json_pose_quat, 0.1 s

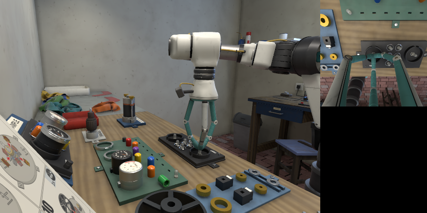R 462 -103 891, 0 0 -100, -34 -94 0, 0, tips 0 -5 199, 4 3 200, -5 3 199. Camera 746 387 1126, -30 -93 -20, -95 30 1
{"arm": {"position": [0.462, -0.103, 0.891], "rotation": [0.002, 0.985, -0.173, 0.002], "gripper": 0.000, "thumb": [0.000, -0.005, 0.199], "index": [0.004, 0.003, 0.200], "middle": [-0.005, 0.003, 0.199]}}

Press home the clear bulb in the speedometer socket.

{"arm": {"position": [0.462, -0.104, 0.869], "rotation": [0.002, 0.985, -0.173, 0.000], "thumb": [0.000, 0.001, 0.198], "index": [-0.004, -0.003, 0.197], "middle": [0.003, -0.002, 0.197]}}
